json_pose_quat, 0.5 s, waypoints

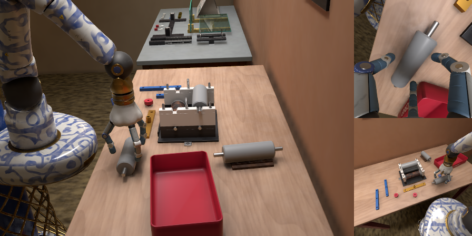R 389 29 48, 1 0 -100, 94 35 1, 87, tips 0 -51 147, 45 26 147, -45 26 147. Base. Camera 934 -811 627, -38 81 -44, 92 39 -6
{"arm": {"position": [0.389, 0.029, 0.048], "rotation": [0.004, 0.572, 0.820, 0.002], "gripper": 0.087, "thumb": [0.000, -0.051, 0.147], "index": [0.045, 0.026, 0.147], "middle": [-0.045, 0.026, 0.147]}, "base": [0.000, 0.000, 0.000]}

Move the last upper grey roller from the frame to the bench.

{"arm": {"position": [0.408, 0.075, 0.143], "rotation": [0.000, 0.575, 0.818, 0.001], "gripper": 0.083, "thumb": [0.000, -0.049, 0.147], "index": [0.043, 0.025, 0.147], "middle": [-0.042, 0.024, 0.146]}}
